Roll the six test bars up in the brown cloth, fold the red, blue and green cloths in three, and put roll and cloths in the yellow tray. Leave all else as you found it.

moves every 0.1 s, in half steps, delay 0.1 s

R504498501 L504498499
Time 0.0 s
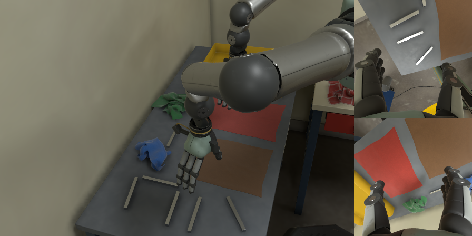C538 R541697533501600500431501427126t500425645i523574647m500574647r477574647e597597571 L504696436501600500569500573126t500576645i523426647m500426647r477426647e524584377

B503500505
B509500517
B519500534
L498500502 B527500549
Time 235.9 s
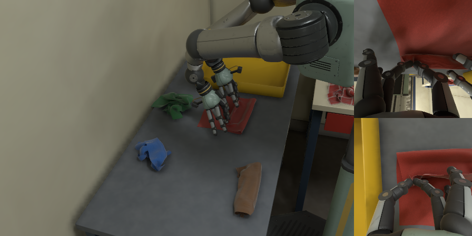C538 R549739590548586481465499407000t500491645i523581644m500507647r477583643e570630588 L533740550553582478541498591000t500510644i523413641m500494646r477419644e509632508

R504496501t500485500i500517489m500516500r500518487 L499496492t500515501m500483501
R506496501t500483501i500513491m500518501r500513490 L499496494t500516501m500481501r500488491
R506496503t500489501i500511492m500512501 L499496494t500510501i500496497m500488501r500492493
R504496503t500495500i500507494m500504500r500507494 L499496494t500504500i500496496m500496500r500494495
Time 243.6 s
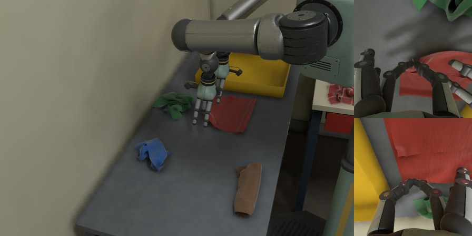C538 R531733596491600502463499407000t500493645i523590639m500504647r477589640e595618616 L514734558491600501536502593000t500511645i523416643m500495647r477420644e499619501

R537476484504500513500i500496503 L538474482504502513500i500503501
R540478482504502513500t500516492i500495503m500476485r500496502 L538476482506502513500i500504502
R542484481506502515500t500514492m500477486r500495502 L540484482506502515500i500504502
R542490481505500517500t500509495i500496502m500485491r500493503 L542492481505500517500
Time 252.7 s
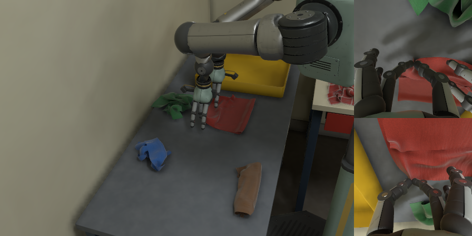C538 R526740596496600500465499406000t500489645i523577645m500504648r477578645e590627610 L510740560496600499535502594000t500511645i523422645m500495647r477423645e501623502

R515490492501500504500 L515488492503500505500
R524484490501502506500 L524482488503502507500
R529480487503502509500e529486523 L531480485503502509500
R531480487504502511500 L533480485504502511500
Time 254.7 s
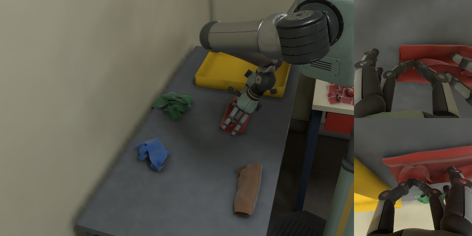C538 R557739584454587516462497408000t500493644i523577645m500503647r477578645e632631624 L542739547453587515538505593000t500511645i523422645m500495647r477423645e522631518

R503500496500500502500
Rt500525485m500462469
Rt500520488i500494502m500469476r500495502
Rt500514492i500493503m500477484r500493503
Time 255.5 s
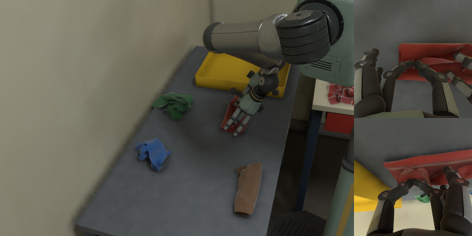C538 R557739584453587516462496408000t500491643i523569648m500505647r477569648e633631624 L542739547452586516538504593000t500511645i523422645m500495647r477423645e523632518

R511498496503500505500i500516493m500498498r500516494 L507498495501500504500
R511498496503500507500i500514493r500514494e523510498 L507498495503500505500
R511498496503500507500i500510495m500494498r500509495e529514497 L507498495503500505500
R511496496t500511495i500507496m500479490r500507496e525512496 L505498495501500504500
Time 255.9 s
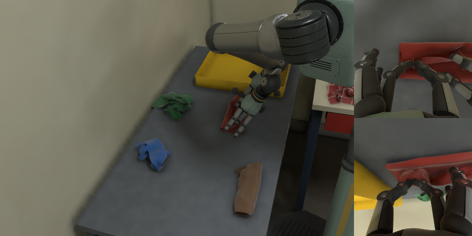C538 R559739583449584518462496408000t500490644i523586641m500505646r477586641e637633624 L544739546450585517537504593000t500511645i523422645m500495647r477423645e525633519

R509496495501500504500t500521489i500502499m500466478r500502498e521510495
R504498499t500526484i500496502m500464470r500497502e515506496 L501498496502500502500
Rt500520488i500493504m500471478r500493504
Rt500513493i500493504m500479486r500493504 L503500496
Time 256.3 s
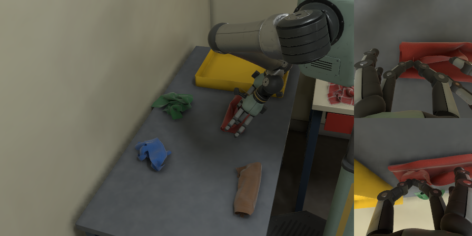C538 R560739583448583518462496408000t500492643i523585641m500503646r477586641e641634623 L544739546448584517538504593000t500511645i523422645m500495647r477423645e527634520

Rt500506497i500493504m500488493r500493504
Rt500499499i500493503m500498498r500493503
Rt500497500m500501499r500495502
Rt500497500i500502499r500502499
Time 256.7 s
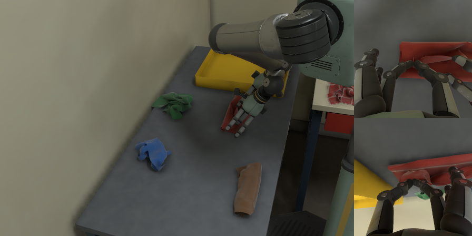C538 R560739583448583518462496408000t500491643i523578645m500504646r477578645e641634623 L544739546448584517538504593000t500511645i523422645m500495647r477423645e527634520

R499498496i500508496r500508496
Rt500491501i500525484m500506502r500525484
Rt500496501m500503502
Rm500501502
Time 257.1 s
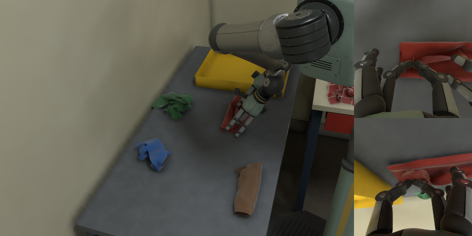C538 R560739583448583518462496408004t500486643i523592637m500507646r477593637e640635623 L544739546448584517538504593000t500511645i523422645m500495647r477423645e527634520

Rt500499501
Rm500498500
Rt500500501m500498499
Rm500506500
R503498496t500498501m500510500 L501498496t500486492i500495497m500523486r500494498
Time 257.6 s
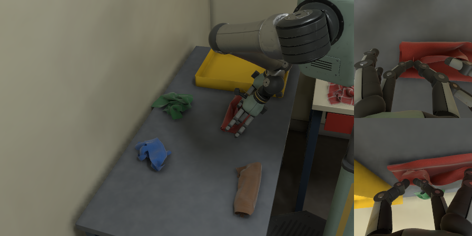C538 R560739583448583518462496408006t500484644i523602629m500507647r477602630e640635623 L544739546448584517538504593000t500511645i523422645m500495647r477423645e527634520

R505496497t500494500m500513500 L499496494t500500498i500486492m500502496r500484491e499492504
R507496497t500491500m500513499 L499496492t500512500i500482489m500485499r500481489
R506496499 L501496492t500514500i500484489m500482500r500484489
Rm500505500 L501498492t500515501i500488491m500482501r500488491
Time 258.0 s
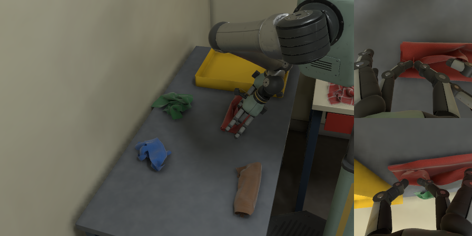C538 R561738583447583518462496408024t500479645i523602629m500520647r477602630e641634624 L544739545448584517538504593008t500515644i523408637m500489645r477407637e527633520

R505496497t500498500 L499498494t500508501i500492494m500491501r500493494
R505496497 L499496492t500503500e499492504
R507496497 Li500498498
R507496497 L501496494
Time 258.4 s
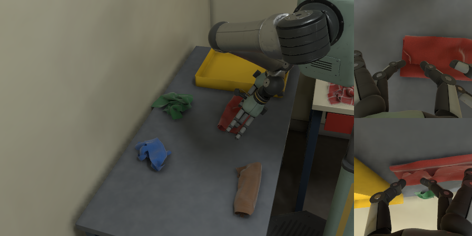C538 R562738583448583518462496408030t500475645i523602629m500524647r477602630e642634624 L544739544448584517538504593031t500525645i523398629m500476646r477398630e527632521

R507496497 L501498492m500501500
R505496497 L501498492
R504496499 L501498492
hold
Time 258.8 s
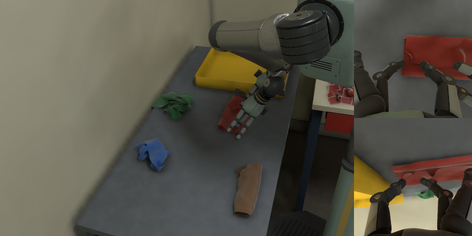C538 R563737583448583518462496408030t500475645i523602629m500524647r477602629e643634624 L544738543448584517538504593030t500525645i523398629m500477646r477398629e527632521

hold
hold
R507494497499500494500 L505492493497500493500
R515486496496500487500 L512482488494500487500e475476494
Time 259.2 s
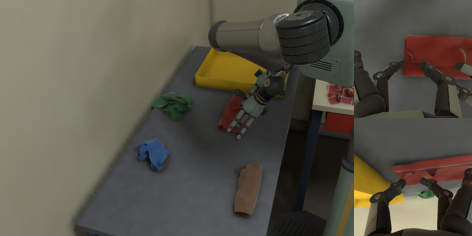C538 R564736583450585517462496408030t500475645i523602629m500524647r477602629e644633624 L545737542451586516538505593030t500525645i523398629m500477646r477398629e526631520

R520478499492500478500 L519474483493500481500e459464489
R524474500489498472500 L521468481490500474500e452452486
R511468504489500470500 L511464486489500470500e441438478
R493464507489500468500 L497462495489500470500e433442464
